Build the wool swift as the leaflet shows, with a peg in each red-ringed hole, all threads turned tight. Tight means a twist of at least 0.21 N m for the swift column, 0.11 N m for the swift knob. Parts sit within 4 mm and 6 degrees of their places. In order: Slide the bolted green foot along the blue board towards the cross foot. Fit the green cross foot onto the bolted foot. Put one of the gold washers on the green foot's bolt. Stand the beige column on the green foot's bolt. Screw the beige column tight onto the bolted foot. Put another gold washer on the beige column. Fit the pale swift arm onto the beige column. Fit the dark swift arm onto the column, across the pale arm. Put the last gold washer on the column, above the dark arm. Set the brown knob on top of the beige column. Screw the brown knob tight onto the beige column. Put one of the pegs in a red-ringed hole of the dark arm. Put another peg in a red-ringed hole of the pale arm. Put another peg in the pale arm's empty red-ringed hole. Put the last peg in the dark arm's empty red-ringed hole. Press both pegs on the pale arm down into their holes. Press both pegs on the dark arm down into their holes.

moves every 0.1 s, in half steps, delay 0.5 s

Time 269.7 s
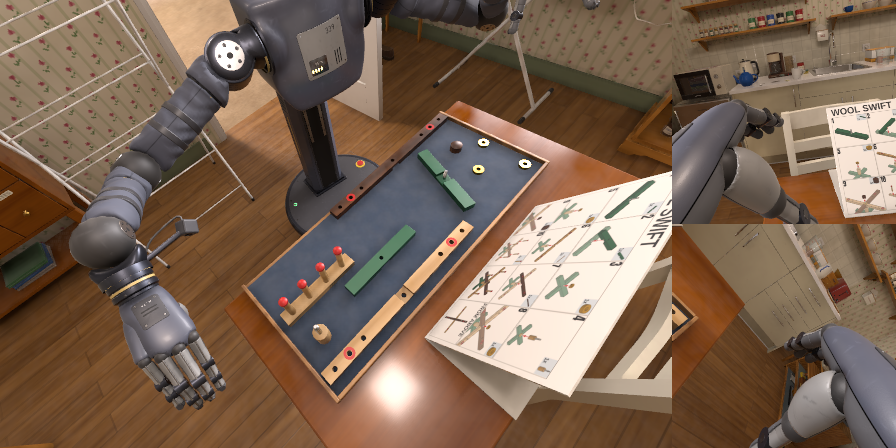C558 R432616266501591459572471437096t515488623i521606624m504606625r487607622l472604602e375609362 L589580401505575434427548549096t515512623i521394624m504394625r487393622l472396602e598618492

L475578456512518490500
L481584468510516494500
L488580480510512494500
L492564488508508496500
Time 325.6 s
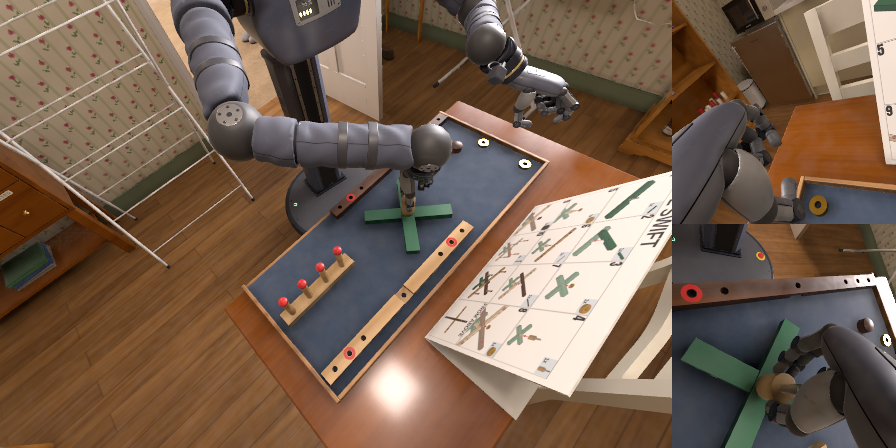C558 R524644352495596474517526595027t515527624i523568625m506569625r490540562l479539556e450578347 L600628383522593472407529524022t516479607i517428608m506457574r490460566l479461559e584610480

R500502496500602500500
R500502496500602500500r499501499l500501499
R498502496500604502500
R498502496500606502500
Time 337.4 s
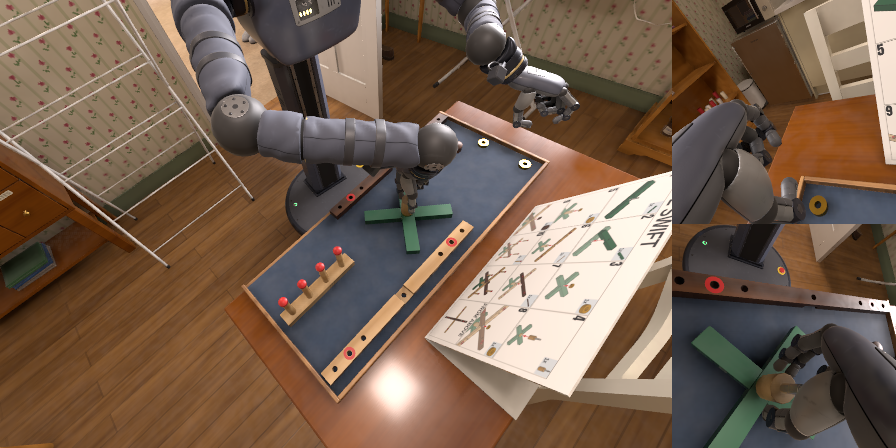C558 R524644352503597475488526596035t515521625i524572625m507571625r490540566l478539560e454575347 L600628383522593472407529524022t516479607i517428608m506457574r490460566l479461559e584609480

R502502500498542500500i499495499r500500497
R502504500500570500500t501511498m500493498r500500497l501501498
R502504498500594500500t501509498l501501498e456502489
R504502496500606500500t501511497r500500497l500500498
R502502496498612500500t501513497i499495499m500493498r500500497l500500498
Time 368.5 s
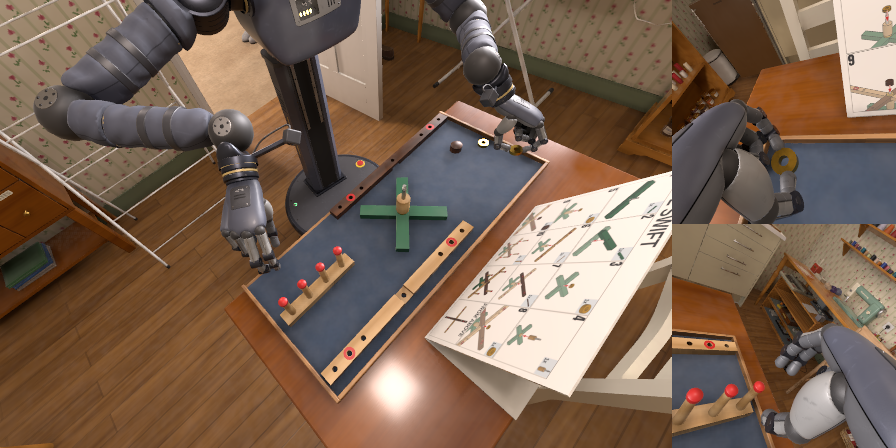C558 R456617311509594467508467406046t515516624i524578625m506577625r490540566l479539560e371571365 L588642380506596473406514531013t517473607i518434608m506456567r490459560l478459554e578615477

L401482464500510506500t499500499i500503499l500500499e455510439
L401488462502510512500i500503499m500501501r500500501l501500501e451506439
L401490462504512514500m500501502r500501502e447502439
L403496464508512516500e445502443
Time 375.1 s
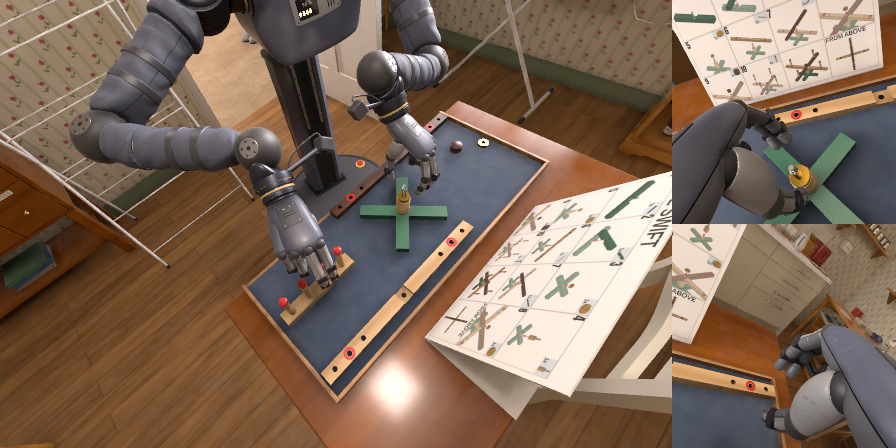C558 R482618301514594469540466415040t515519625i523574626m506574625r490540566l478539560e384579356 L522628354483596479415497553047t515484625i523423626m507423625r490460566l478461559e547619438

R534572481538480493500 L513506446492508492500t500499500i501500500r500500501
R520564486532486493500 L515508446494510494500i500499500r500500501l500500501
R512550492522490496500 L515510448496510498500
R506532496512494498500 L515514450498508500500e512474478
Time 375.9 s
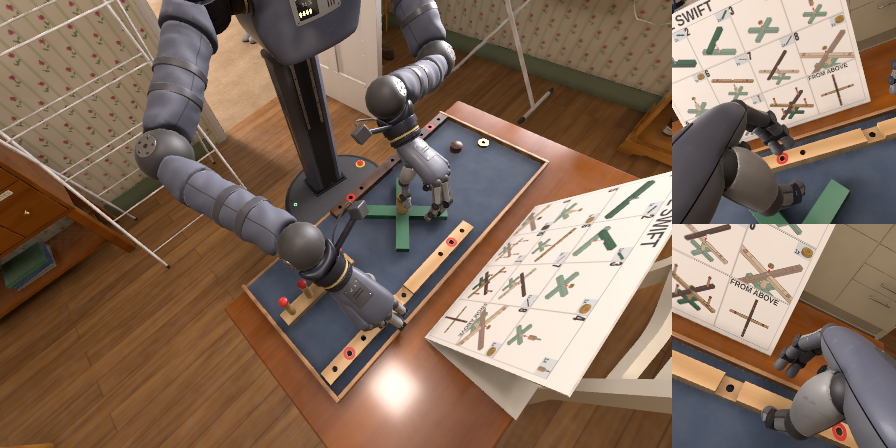C558 R506643292522596517567497426040t515519625i523574626m506574625r490540566l478539560e413586348 L527630335491595471422511561036t515479624i524428625m507428625r490460566l479461559e549614433

L511542466506510508500e506470480
L510544476506508508500e504476484
L506542484504506508500e504482488
L504530492e504488494
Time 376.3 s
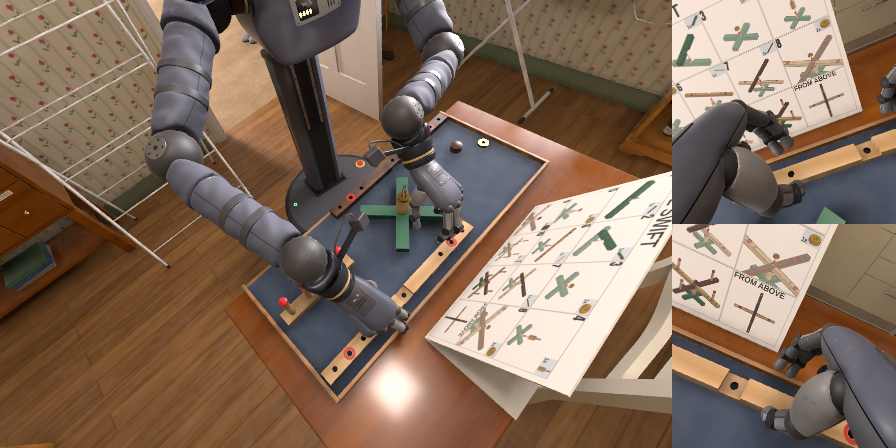C558 R507646292522595521569500427040t515519625i523574626m506574625r490540566l478539560e417587348 L530634324487595472426509567036t515479624i523428625m507428625r490460566l479461560e552607428

L502512498500502502500
hold
hold
hold
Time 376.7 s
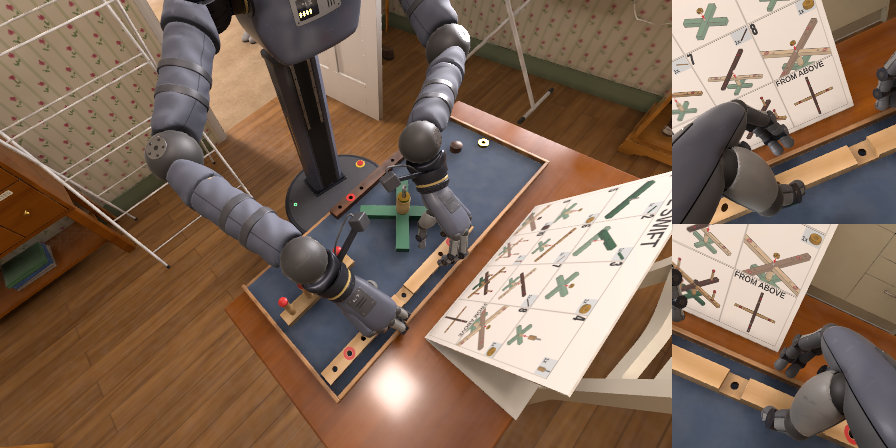C558 R507646292522595521569500427040t515519625i523574626m506574625r490540566l478539560e417587348 L532643318479595478430502572036t515479624i523428625m507428625r490460566l479461560e553600423

R498516500 L500516502e502496496
R498530500 L500530502502500500500e502492496
R500532500 L500530502e500494496
R500522500 L500522500e500496496
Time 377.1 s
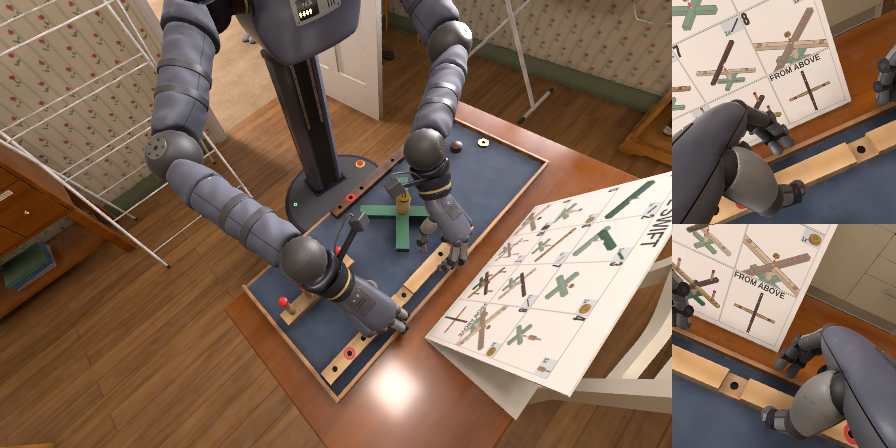C558 R507646292522595521569500427040t515519625i523574626m506574625r490540566l478539560e417587348 L533646317477595478431500573036t515479624i523428625m507428625r490460566l479461560e553599422

R498518502 L500516502e500496496
R500516502 L500514502e502494498
R498516504500498500500 L500516502e500494496
R496514506 L500516502e500496498
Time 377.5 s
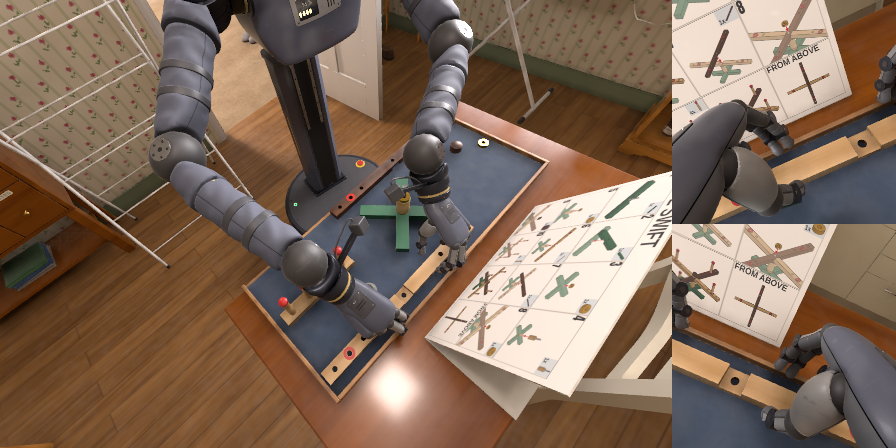C558 R506650292522595521569500427040t515519625i523574626m506574625r490540566l478539560e417589348 L533650317478595479431500573036t515479624i523428625m507428625r490460566l479461560e553598422

R492508508 L494510504e502498498
R490504508 L492506508e506496500
R496504504 Le506494498
R504502498 L500502502
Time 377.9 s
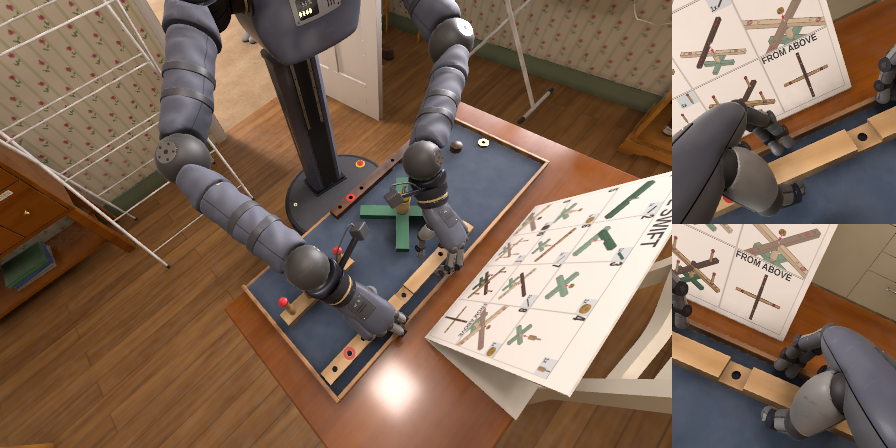C558 R506654292522595521569500427040t515519625i523574626m506574625r490540566l478539560e418591349 L533654317478595479431500573036t515479624i523428625m507428625r490460566l479461560e553597421

hold
L500502500
R500500500
hold
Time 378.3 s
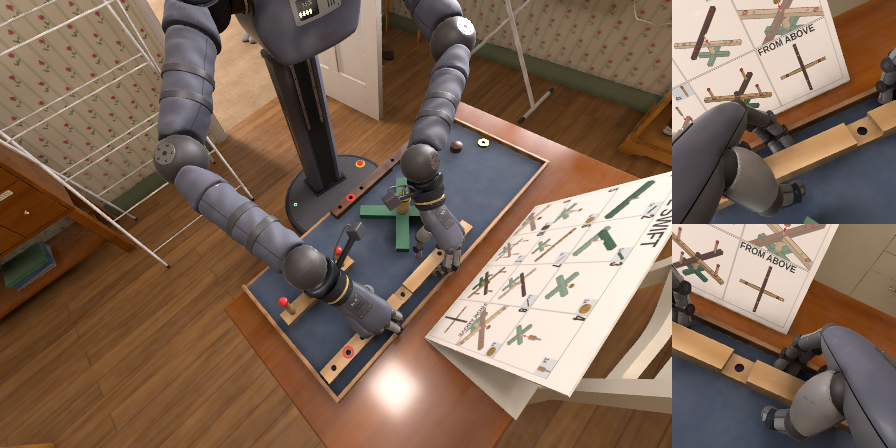C558 R505656294522595521569500428040t515519625i523574626m506574625r490540566l478539560e417592349 L532656318478595479431500573036t515479624i523428625m507428625r490460566l479461560e554596421

Rt500506500i500494500m500496500 Lt500496500i500504500m500505500
R502500498i500493500m500489500 L502498498t500495500
R502500496498502500500t500506500i500493500m500495500 L502498496498498500500t500495500i500504500m500505500
Rt500506500i500494500m500495500 Lt500496500i500505500m500499500
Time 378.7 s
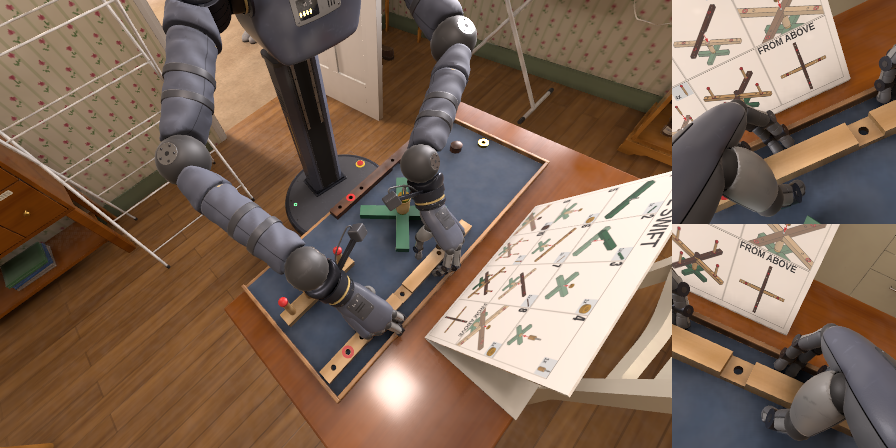C558 R505656293522595521569500428040t515519625i523574626m506574625r490540566l478539560e418592349 L532657318477595479431500573036t515479624i523428625m507428625r490460566l479461560e554596421

Rt500505500m500501500 L500498500500500500500t500501500
Rt500508498i500495499m500496499r500500499l500500499 Lt500497499i500501500m500503499
Rt501515495i499492497m500492497r500500497l501500497 L500500500t501489497i499504499m499508498r500500498l500500498
R500498500t502519493i499489496m500490496 L500498500t502480495i499507498m499511497r500500497
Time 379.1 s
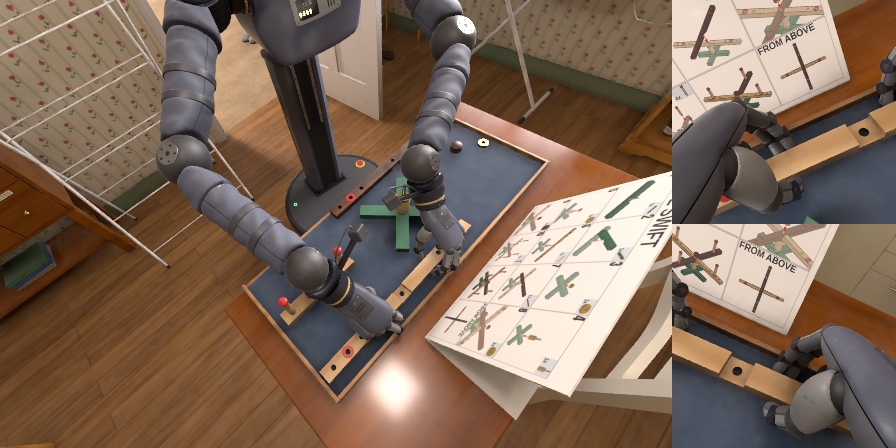C558 R506657293522595521569500428029t515524625i523569626m506568626r490540566l478539560e418592349 L532656318477595479431500573029t515475624i523431625m507432626r490460566l479461560e554595421

R500488500t502520493i498489496m500490496r500500497l501501497 L500490500t502479494i499509497m499510497r500500497l501500497
R500476502t502521493i498488496m500489496r500500497l501500497 L500478502i499510497m500511496r500500497e512486498
R500462506500504500500r500500497l500500498 L502462502500504500500t502480494r500500497l501499497
R498448512500508500500r500500497l500500498 L506448504500508500500i499510497r500500497
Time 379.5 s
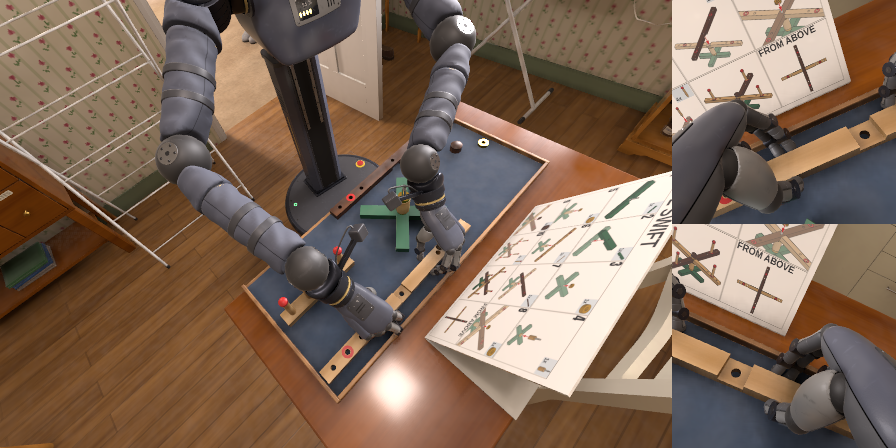C558 R506657293523595520568499427024t515527625i524566626m506566626r490540566l478539559e418592349 L532656318478595479431500572026t515474624i524433626m507433625r490460566l479461560e554595421

R498434524500512500500r500500497l500500498 L510434510500514500500r500500497l500500498
R499426536500518500500 L514428518500518500500r500500497l500500498
R499428550500522500500r500501497l500501498 L516428526500522500500
R499438564502526500500 L519438534500526500500r500499498l500499498e561468529
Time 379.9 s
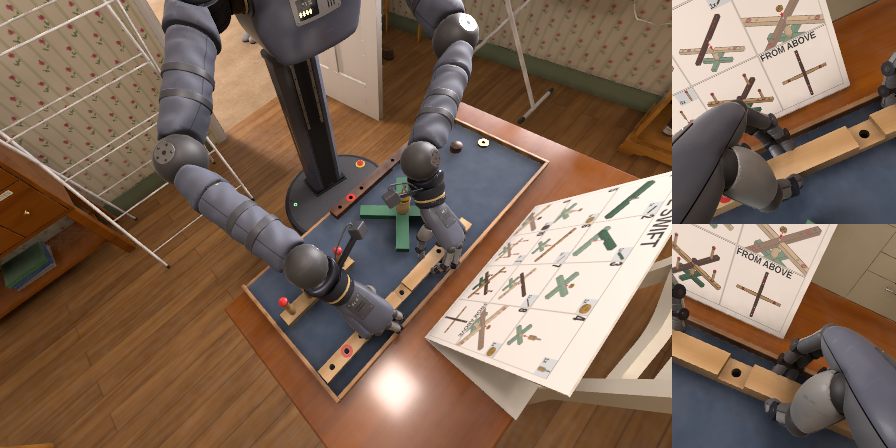C558 R506653293522595520568499427023t516528624i523565625m506565625r490540562l479540555e417591349 L532653318478595479431500573023t515472624i523434625m506434625r490460562l479461556e555594421

R501448572502528500500 L521448540500528502500
R503456576502528500500r499501499l500501499 L521456542500528502500
R503466580502528500500 L519464546500528500500r499499499l500499499
R503472582502528500500e500500500 L519470546500528500500
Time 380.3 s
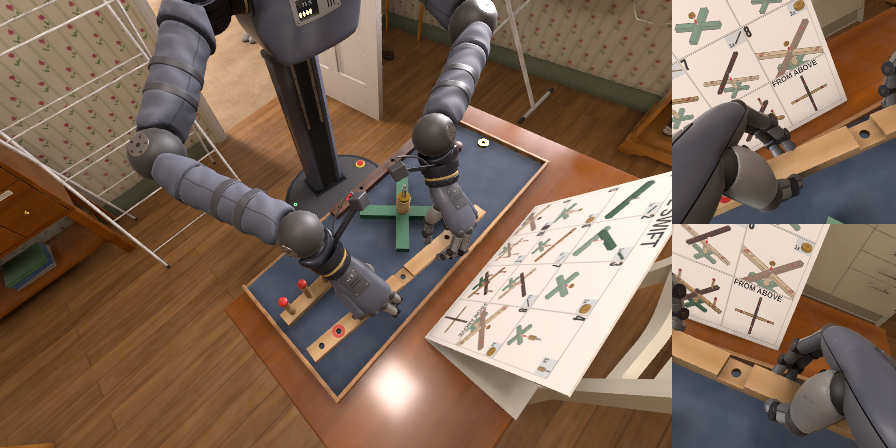C558 R505639299525595517559499420022t516527624i523565625m507565625r491540559l479540553e410585348 L534639321476595481440500580023t515472624i524434625m507434625r490460559l479460553e563589423

R505478582502528500500r500502499 L517478546500528500500
R507482582502528500500 L517484546500528500500r500498499
R507488582502528500500 L515488544502528502500
R507492582500526500500 L515490542502528502500
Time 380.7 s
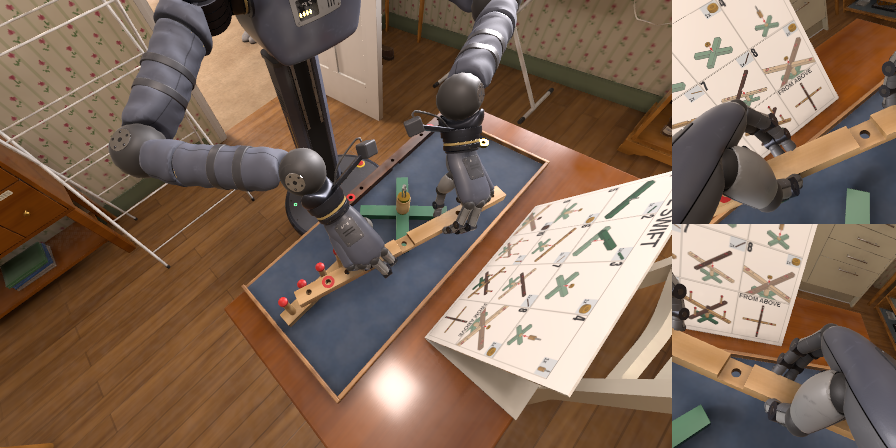C558 R505628314528595512542499409022t516527624i523565625m507565625r490542556l478541551e403583349 L538628330472595487458500591023t515472624i524434625m507434625r490459557l479459552e576584430

R507496580500526500500 L511494540500528500500
R507500576502528500500 L509498538500528500500
R507502566502526502500e560524501 L509502530500526500500
R507506554502524502500 L506506522500524500500
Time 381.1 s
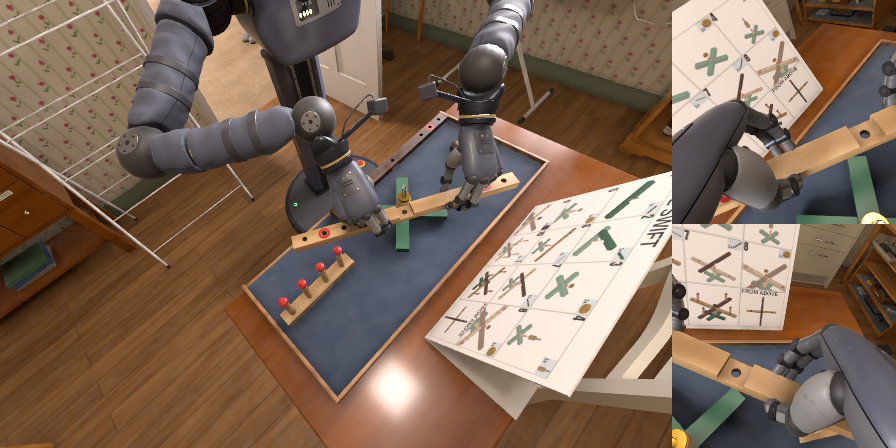C558 R507624334530595505518499402022t516527624i523565625m507565625r490543556l478542551e407586349 L542624341470595494480500598023t515472624i524434625m507434625r490457556l478458551e586580441

R505508538502518502500 L502508512500520500500
R502508522500512500500 L500506504500514502500
R500504510500506500500 L500502500
hold
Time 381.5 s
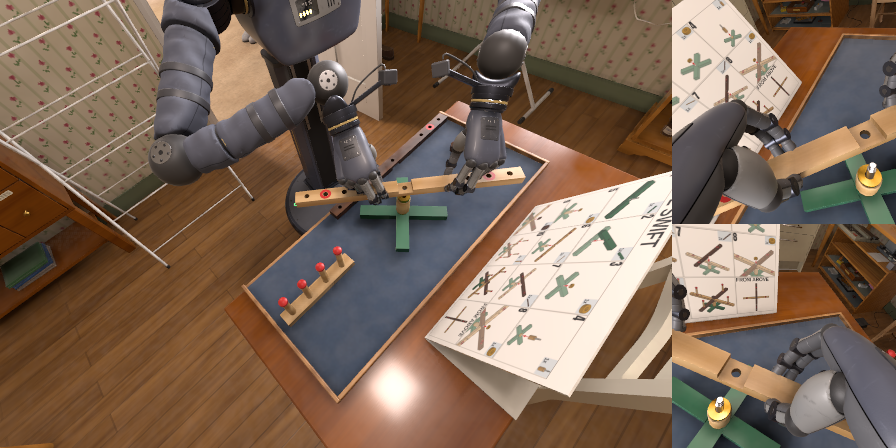C558 R508623348531595499500499400022t516527624i523565625m507565625r490543556l478542551e415591349 L544623349469595500499500600023t515472624i524434625m507434625r490457556l478458551e590580447

hold
hold
R500506498 L500506500500498498500
R498514496500498498500 L500512500
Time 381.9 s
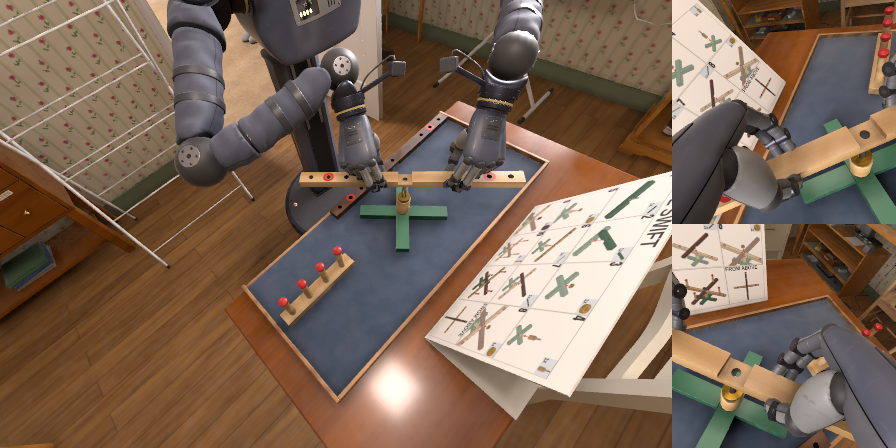C558 R509625355531595496488499401022t516527624i523565625m507565625r490543556l478542551e425595351 L544624351469595504512500599023t515472624i524434625m507434625r490457556l478458551e591580448

R498518498 L500516500
R498518500 L500518500e500502500
R500524500 L500524500
R500528500 L500528500
R500530502 L500532500
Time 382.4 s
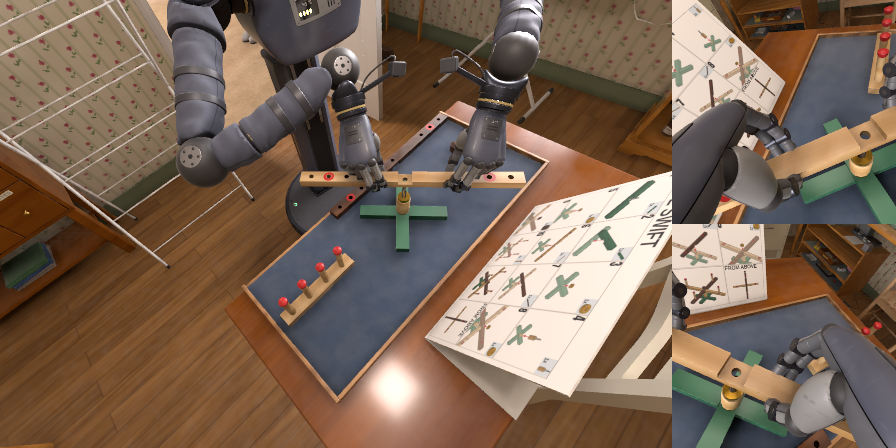C558 R509625355530595496488499401022t516527624i523565625m507565625r490543556l478542551e425596351 L545625351469595503511500599023t515472624i524434625m507434625r490457556l478458551e591581448

R498530502e496506506 L500530500
R500524500e496502502 L500524500
R500518500 L500518502
L500510502
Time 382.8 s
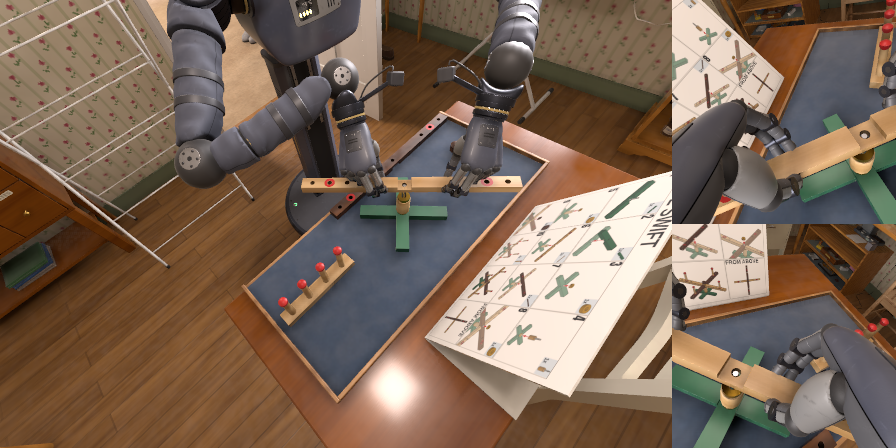C558 R509630355531595496489500401022t516527624i523565625m507565625r490543556l478542551e423598352 L544629351470595503511500599023t515472624i524434625m507434625r490457556l478458551e590582448

R498502500 L500502500
hold
hold
hold
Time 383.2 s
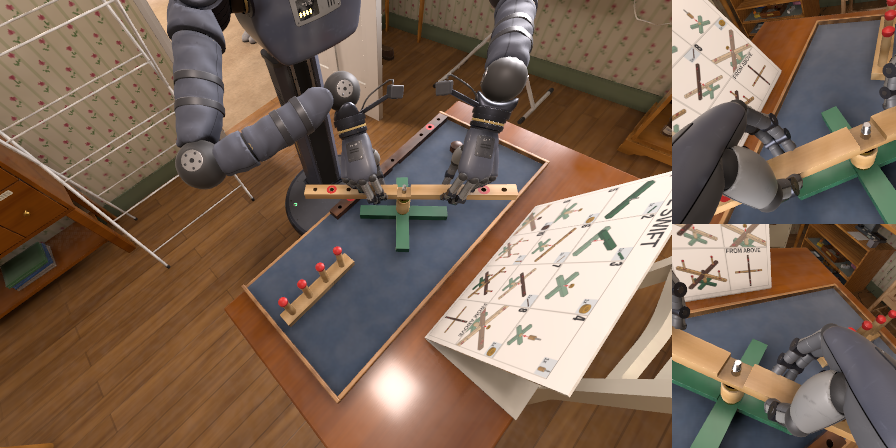C558 R509637355531595496489500401022t516527624i523565625m507565625r490543556l478542551e422600353 L545636351470595503511500599023t515472624i524434625m507434625r490457556l478458551e589585449

R500500500t501516496i499492498m499493498 Lt502484496i499507498m499508497
R500498500t500506499i500497499m500497499 L500498500t500495499i500502499m500503499
Rt500499500i500501500m500501500 Lt500501500i500499500m500499500
R500498500t500498500i500502500m500502500 L500496500t500502500i500498500m500498500
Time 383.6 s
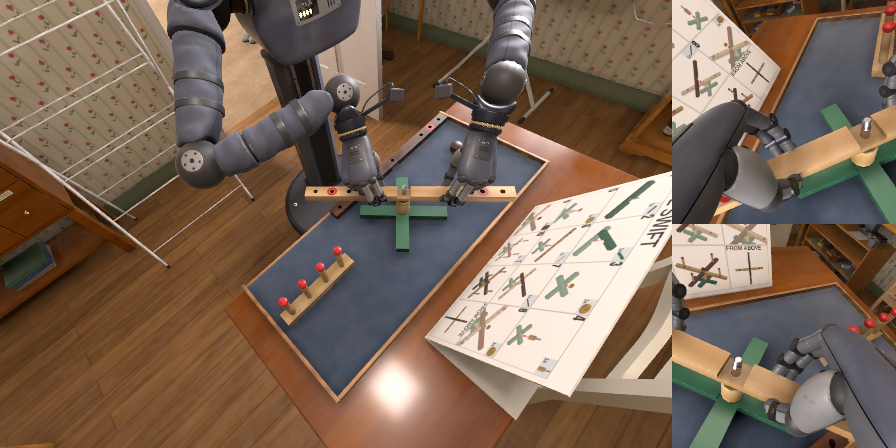C558 R509637355531595496489499401023t516527624i524565625m506565625r490543556l478542551e422600353 L544637351470595503511500599023t515472624i524434625m506434625r490457556l478458551e589585449

R500492500t500497500i500503500m500503500 L500492500t500503500i500497500m500497500
R500484500t500496500i500504500m500504500 L500486500t500504500i500496500m500496500
R500474500t500491500i500510500m500510500r500498504l500500503 L500476500t500509500i500491500m500491500r500502503l500501504
R500466502t500493500l500499503 L500466500l500501503
R500456502t499496500r500498507l501498506 L500454500t500505500r500502506l501502506
R500448500r500499504 L500448500r500500504l500501503
R500452500r500500504l500500503e514478488 L500452502r500500503l500500503
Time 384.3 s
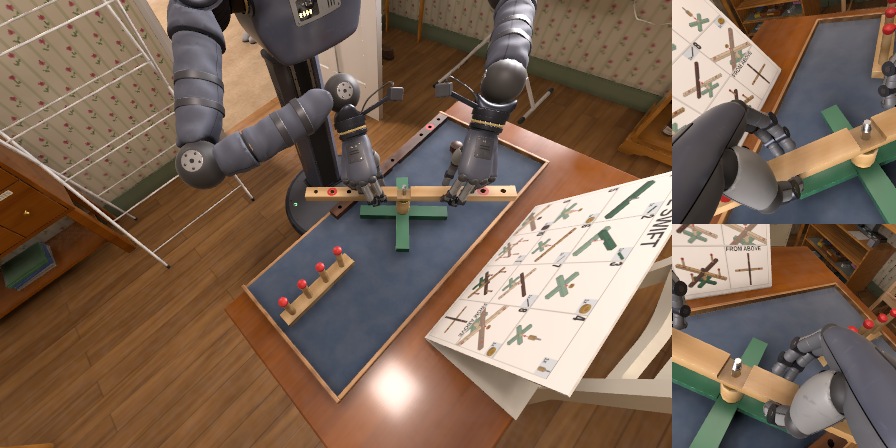C558 R508636355531595496489500401029t516524624i524568625m506568625r490543556l478542551e422600353 L545635351470595503511500599029t515475624i524431625m507431625r490457556l478458551e589585449

R500464500r500500502l500500502 L500464500r500500502l500500502
R500480500r500500502 L500480500r500500502l501501502
R500494500r500500502 Lr500500502l501500501
Rl500500501 Lr500500502l501500501
